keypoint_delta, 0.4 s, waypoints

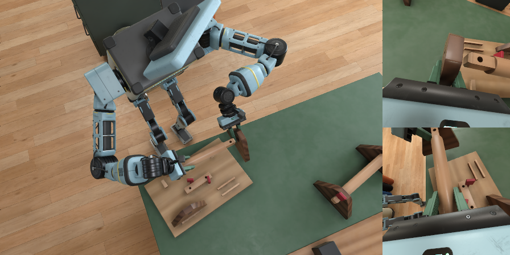R -52 1174 358, 62 72 31, 44 0 -90, 35. L 161 1208 480, 31 71 -63, -90 0 -44, 23. Base. Camera 1331, -3 91 40, 100 4 0

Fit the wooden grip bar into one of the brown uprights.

R525500512516499470485499533 L500500500520499511479499490 B500500500
